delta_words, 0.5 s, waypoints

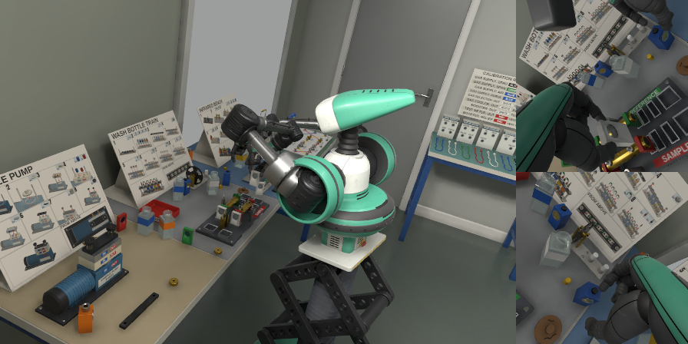R 48 747 1705, 0 100 1, -99 0 13, 25, tips 15 19 124, 16 75 125, 6 44 74, -10 40 66, -22 39 59. L 110 698 1511, -10 97 -22, 92 0 -40, 17, tips 15 -24 124, 15 -67 125, 6 -45 63, -10 -43 56, -22 -41 51. Base. Camera 882, 7 42 91, 99 -17 0

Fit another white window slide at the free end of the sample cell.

R near 1 close 1t500501500i500500500m500500500r500500499l500500500 L right 12 down 88 away 4 tipaway 0 close 15t501480495i503520494m500501500r500500500l500500500 B500500500
